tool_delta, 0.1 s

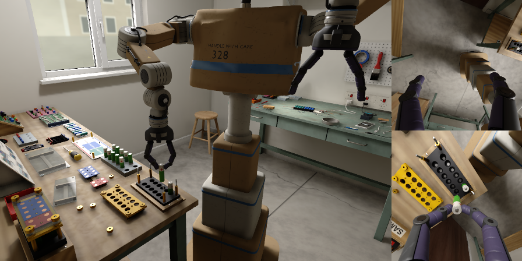R -120 418 740, 0 100 0, 100 0 7, 12, tips 0 -14 145, 0 14 146. L 312 129 583, 0 100 0, -90 0 43, 126, tips 0 75 146, 0 -74 147. Base. Camera 1371, 0 36 93, 100 0 0

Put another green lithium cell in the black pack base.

R501500505500500500488t500515494i500478489 L500500500 B500500500
